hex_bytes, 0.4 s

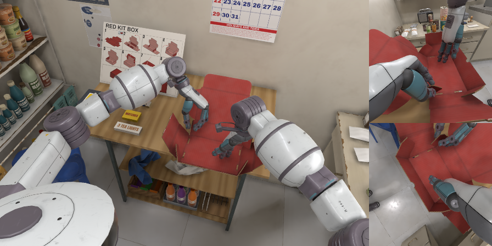R 196 824 558, 13 79 -60, -14 62 77, 34, tips 72 128 92, 37 174 124, 6 190 126. L 47 829 780, -15 91 -38, -99 -13 8, 10, tips 22 -42 153, 30 -71 155, 6 -72 154. Base. Camera 1720, 1 72 69, 100 -2 0

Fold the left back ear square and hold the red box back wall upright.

800800800800800800BE6800800800800800800800800800800800800800800800F7780183380180083B80280084D801800800800
